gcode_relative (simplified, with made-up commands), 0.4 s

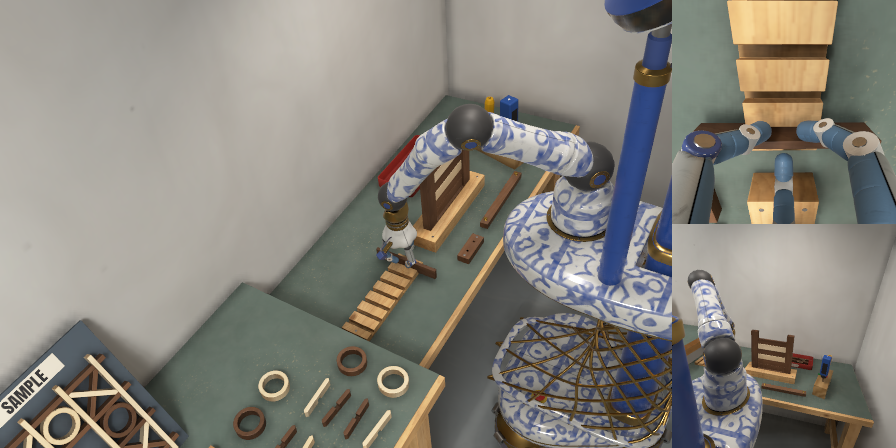R 464 198 50, 1 -7 -100, 86 -50 4, 28, tips 0 -22 146, 19 11 146, -20 11 146. Base. Camera -239 1208 1395, 49 -53 -69, -82 -55 -15

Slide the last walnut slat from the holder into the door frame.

G91 G1 X0.5 Y-0.1 Z-12.6 A0.0 B0.0 C0.0 S17.0
M100 (thumb) 0.0 1.4 0.0
M100 (index) -1.3 -0.8 -0.4
M100 (middle) 1.9 -1.2 -0.4
